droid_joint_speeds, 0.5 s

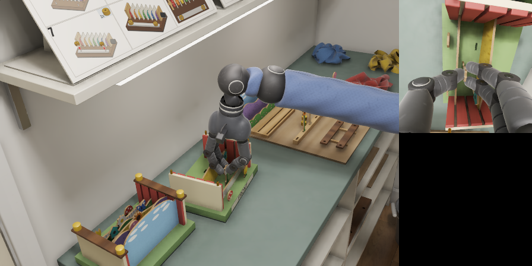R joints 27 12 26 76 -23 -98 30, 836 -603 907, 10 -8 -99, 80 -59 12, 0, tips 0 -12 176, 15 10 178, -15 9 178. Torso joints 943. Base. Camera 1037 319 1595, -12 -84 -52, -98 19 -7

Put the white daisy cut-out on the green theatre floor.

[-0.01, 0.01, -0.01, -0.03, 0.01, 0.04, 0.00, 1.00, 0.000, 0.000, 0.000, 0.000, 0.000, 0.000, 0.000, 0.000, 0.000, 0.000, 0.000, 0.000, 0.000]
